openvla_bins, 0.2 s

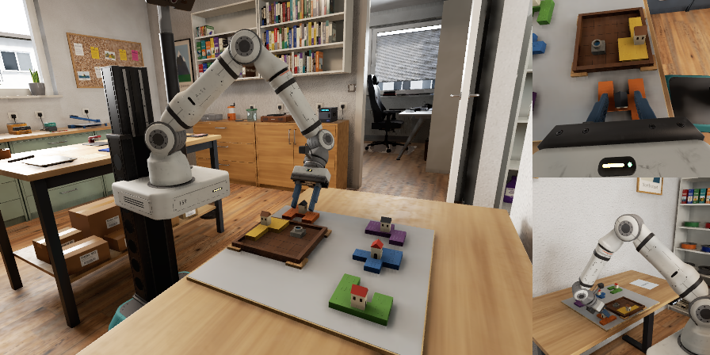R 110 84 897, -30 89 -33, -86 -10 50, 46. Base. Camera 368, -4 -96 -27

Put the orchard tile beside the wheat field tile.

128 128 128 128 128 128 14 128 128 128
